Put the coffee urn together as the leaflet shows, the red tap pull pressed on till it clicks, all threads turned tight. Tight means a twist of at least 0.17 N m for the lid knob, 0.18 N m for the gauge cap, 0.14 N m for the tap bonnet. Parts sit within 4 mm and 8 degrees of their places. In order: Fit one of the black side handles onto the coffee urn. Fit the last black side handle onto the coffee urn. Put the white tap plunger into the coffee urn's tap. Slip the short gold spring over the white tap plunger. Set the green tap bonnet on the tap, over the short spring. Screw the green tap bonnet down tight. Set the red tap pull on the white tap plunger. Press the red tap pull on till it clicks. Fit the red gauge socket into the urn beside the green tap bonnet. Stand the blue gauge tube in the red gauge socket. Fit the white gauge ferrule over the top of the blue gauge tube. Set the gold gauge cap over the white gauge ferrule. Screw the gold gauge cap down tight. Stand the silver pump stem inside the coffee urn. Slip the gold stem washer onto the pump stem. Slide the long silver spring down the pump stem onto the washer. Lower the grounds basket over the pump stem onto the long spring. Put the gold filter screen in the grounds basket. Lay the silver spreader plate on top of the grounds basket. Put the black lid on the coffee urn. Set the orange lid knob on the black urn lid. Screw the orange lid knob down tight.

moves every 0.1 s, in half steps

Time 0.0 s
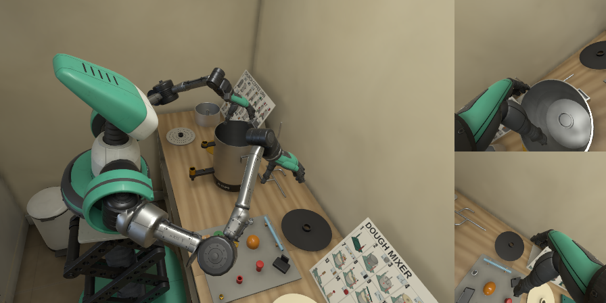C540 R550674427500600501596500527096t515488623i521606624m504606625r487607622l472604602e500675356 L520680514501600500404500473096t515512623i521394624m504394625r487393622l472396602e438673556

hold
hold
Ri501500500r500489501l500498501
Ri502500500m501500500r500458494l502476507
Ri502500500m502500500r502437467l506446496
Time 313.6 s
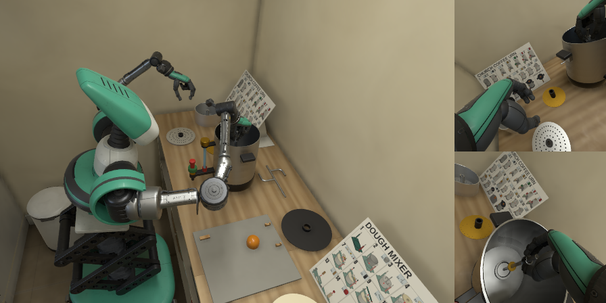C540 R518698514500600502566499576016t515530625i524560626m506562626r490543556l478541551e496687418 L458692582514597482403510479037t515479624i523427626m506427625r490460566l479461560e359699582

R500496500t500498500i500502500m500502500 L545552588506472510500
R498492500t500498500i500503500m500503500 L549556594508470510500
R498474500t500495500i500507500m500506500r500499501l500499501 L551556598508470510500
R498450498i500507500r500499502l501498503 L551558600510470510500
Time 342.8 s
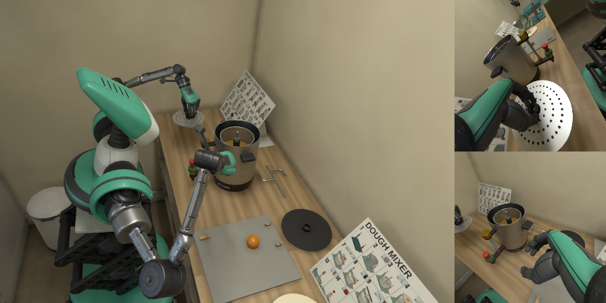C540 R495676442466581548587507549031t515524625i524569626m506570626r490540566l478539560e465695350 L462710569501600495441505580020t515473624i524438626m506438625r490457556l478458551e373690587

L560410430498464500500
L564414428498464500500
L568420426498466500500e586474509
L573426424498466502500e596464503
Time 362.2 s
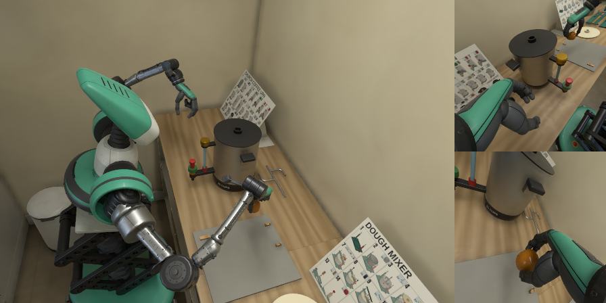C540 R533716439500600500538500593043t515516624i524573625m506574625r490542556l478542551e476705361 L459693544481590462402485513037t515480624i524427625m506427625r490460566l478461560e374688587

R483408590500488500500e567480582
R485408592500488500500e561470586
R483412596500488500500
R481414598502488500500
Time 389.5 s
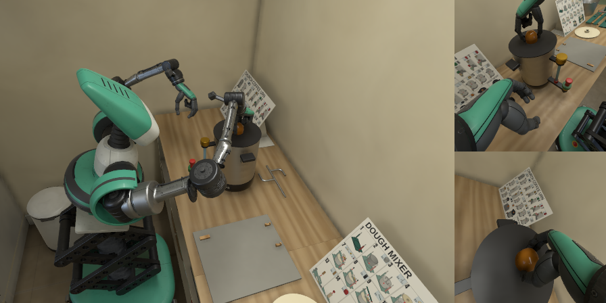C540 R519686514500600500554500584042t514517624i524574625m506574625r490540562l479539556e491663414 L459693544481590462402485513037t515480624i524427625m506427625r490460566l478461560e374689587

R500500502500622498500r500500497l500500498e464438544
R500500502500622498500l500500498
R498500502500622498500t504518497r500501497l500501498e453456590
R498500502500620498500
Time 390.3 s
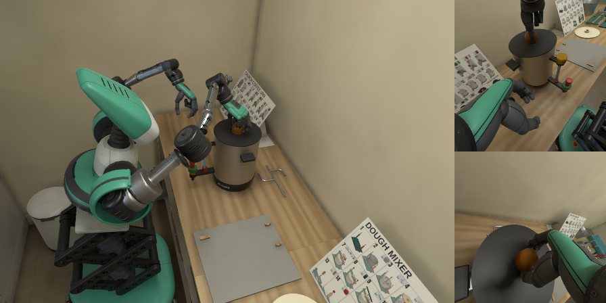C540 R519687514501600500592500460042t513517624i524574625m506574625r490542556l478541552e478654441 L459693544481590462402485513037t515480624i524427625m506427625r490460566l478461560e374689587

R498500502500504500500t506518497r499502499l500501499
hold
hold
hold
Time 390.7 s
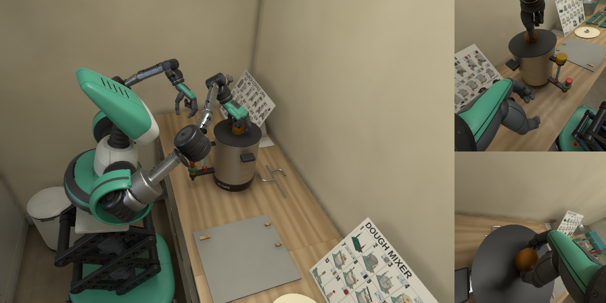C540 R519687513501600500591499458042t514517624i524574625m506574625r490543556l478542551e477654442 L459693544481590462402485513037t515480624i524427625m506427625r490460566l478461560e374689587

R498500504500496502500t503509499i499495499m500496499
R498500504500488502500t499500500i500499500m500499500
R500500504500464502500t500499500i500501500m500501500
R500500504500438502500t500499500i500501500m500501500
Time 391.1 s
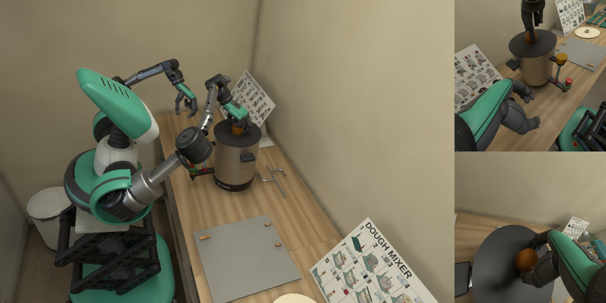C540 R519687514501600500596499473046t513515624i524576625m505575625r490543556l478542551e479654439 L459693544481590462402485513037t515480624i524427625m506427625r490460566l478461560e374689587

R500498502500410502500t501498500i500502500m500502500
R500498500498392502500t500498500i500503500m500502500e541514408
R500496498500382502500t500496500i500504500m500504500
R500498500500380504500m500503500
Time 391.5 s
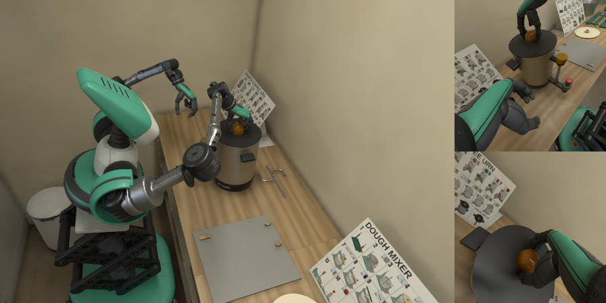C540 R519686514500600500589500545052t513512624i524579625m505579625r490543556l478542551e486656422 L459693544481590462402485513037t515480624i524427625m506427625r490460566l478461560e374689587

R500500500500380504500t501499500i500502500m500503500r500498502l501498502e536558442
R500500500500380502500t501501500m501502500r500499503l500499503
R500498500502380502500t501501500i500501500r500498507l501498505
R500500500502382504500r500499504l500499504
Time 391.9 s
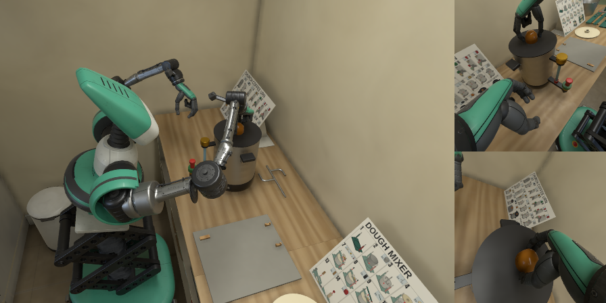C540 R519686514500600500528500596054t514512624i524581625m506581625r490541561l478540555e492668415 L459693544481590462402485513037t515480624i524427625m506427625r490460566l478461560e374688587

R498502500502396504500e508534544
R498500500502416502500r500500502l500500502
R498498500502452500500t501500500
R498498500500480500500r500500502l501500502
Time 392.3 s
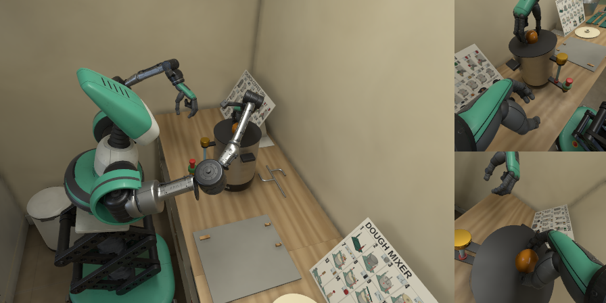C540 R519686514500600501480499598054t515512624i524581625m506581625r490541563l478540558e493673423 L459693544481590462402485513037t515480624i524427625m506427625r490460566l478461560e374689587

Rr500500502
Rr500500502
Rl500499501
R500500500500504500500t500505500i500495500m500495500
R500500500500506500500
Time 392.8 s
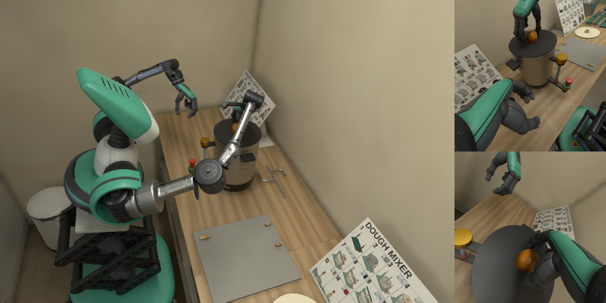C540 R519686514500600500480500598052t515513624i524580625m506580625r490541565l478539559e493673423 L459693544481590462402485513037t515480624i524427625m506427625r490460566l478461560e374689587

R500500498500508500500t500505500i500495500m500495500
Rt500499500i500495500m500495500
R500500500500504500500t500499500i500495500m500495500
R500500502500504500500t501506500i499498500m500498500
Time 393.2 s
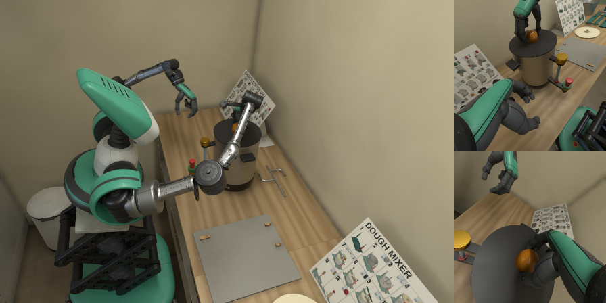C540 R519686514499600500484500599046t515513624i524574625m506574625r490541565l478539559e493673422 L459693544481590462402485513037t515480624i524427625m506427625r490460566l478461560e374689587

R500502500500520500500t502519497i499495499m500495498r500500498l501501498
R500508500500546498500t503530494i499491498m499491497r500500497
R500514500500578498500t503530493i499488497m499489496l501501497
R502516500500604498500t502530493i498486497m500486496r500500497e492462456 Le500500502
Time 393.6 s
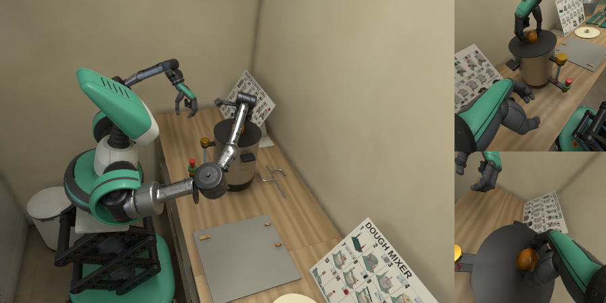C540 R519686514500600500505500600042t515517624i524573625m506574625r490541563l479540558e494672417 L459693544481590462402485513037t515480624i524427625m506427625r490460566l478461560e374688587

R502516500500610500500m500486496r500500497l501500498e484446476
R502516500498602500500t503529493l500500498
R504514500498590500500t506529493r500500497l500500498
R504514498498578500500
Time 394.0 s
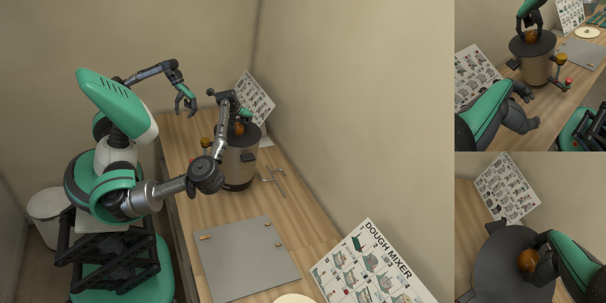C540 R518687514500600501573499568041t509518624i524572625m507574625r490541560l479540554e490662415 L459693544481590462402485513037t515480624i524427625m506427625r490460566l478461560e374689587

R504514498498570500500t511529493m499485496r500501497l500501498
R504512496498568500500e480472542
R502512498498568500500t514530493l500501498e478474550
R502512498498570500500e476478554
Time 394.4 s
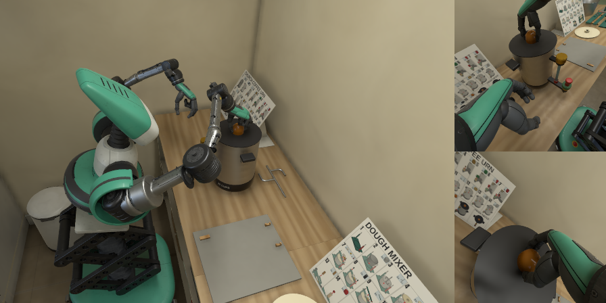C540 R519687514501600502596499529041t509518624i524572625m507574625r490541557l478541552e486656422 L459693544481590462402485513037t515480624i524427625m506427625r490460566l478461560e374689587

R502512498498564502500t514530493r500501499l500501499
R502512498498554502500
R500512498496538502500t514530492
R500510498496522502500
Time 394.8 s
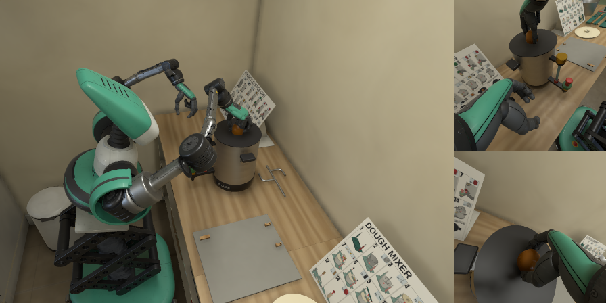C540 R519687514501600502600499496041t512517624i524572625m507574625r490542556l478542551e482654431 L459693544481590462402485513037t515480624i524427625m506427625r490460566l478461560e374689587

hold
hold
hold
R500512500500512502500
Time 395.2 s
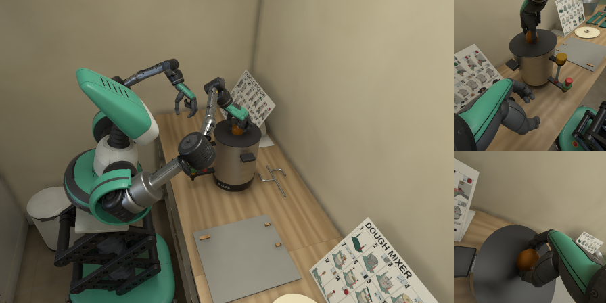C540 R519687514501600500600499491041t515517624i524572625m506574625r490542556l478542551e482654432 L459693544481590462402485513037t515480624i524427625m506427625r490460566l478461560e374689587

R500512500500524502500
R500510500500536502500
R500510500498542502500
R500510500498542502500
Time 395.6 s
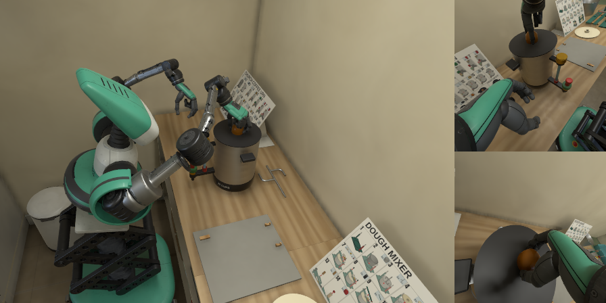C540 R519687514501600501595499468041t516518624i524572625m506574625r490542556l478542551e480654437 L459693544481590462402485513037t515480624i524427625m506427625r490460566l478461560e374689587

R498510500498534502500
R498510500500520502500
hold
hold
R500504500t505523495i498490498m499489497
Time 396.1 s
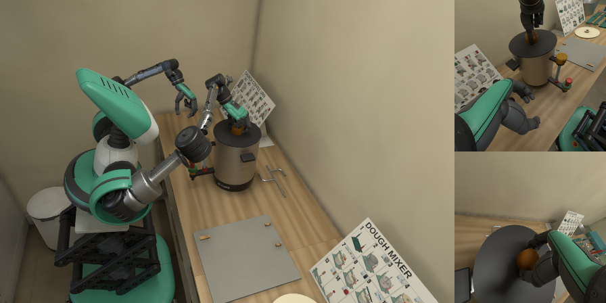C540 R519687514502600501591499458041t516518624i524572625m506574625r490542556l478542551e478655442 L459693544481590462402485513037t515480624i524427625m506427625r490460566l478461560e374689587

R500498500t502508499i499497499m500496499e492492506
R500496500t500499500i500501500m500501500e492492506
Rt500499500i500501500e496498504
R498496498500502502500t499499500i500502500m500502500
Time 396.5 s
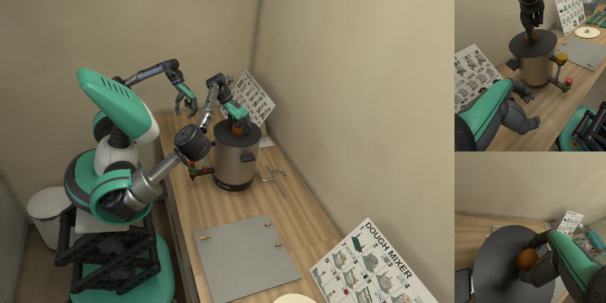C540 R519687514501600500591499458045t516515624i524574625m506575625r490542556l478542551e477654442 L459693544481590462402485513037t515480624i524427625m506427625r490460566l478461560e374689587

R498494498t500499500i500502500m500502500
R498476498t500495499i500506500m500506500r500499501l500499501
R500460496t499490499i500510500m500510500r500497503l500500503
R506442478t499492500m500508500r500499506l500499504
